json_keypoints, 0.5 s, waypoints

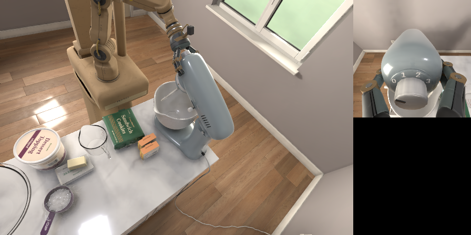R 416 186 1284, 85 3 -53, 5 -100 2, 86, tips 0 -51 123, 10 50 122, -10 49 124. Camera 753 -235 1707, -36 46 -81, 59 78 19
{"arm": {"points": [314.7, 182.4, 1347.4, 414.1, 238.7, 1282.8, 418.9, 132.8, 1285.0], "thumb": [0.0, -50.9, 122.6], "index": [9.7, 50.2, 122.4], "middle": [-9.7, 48.9, 123.6]}}

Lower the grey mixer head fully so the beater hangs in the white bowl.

{"arm": {"points": [285.4, 179.6, 1303.7, 384.0, 229.5, 1238.2, 388.6, 138.2, 1239.6], "thumb": [0.0, -5.4, 115.0], "index": [9.7, 12.4, 119.5], "middle": [-9.7, 12.4, 120.4]}}
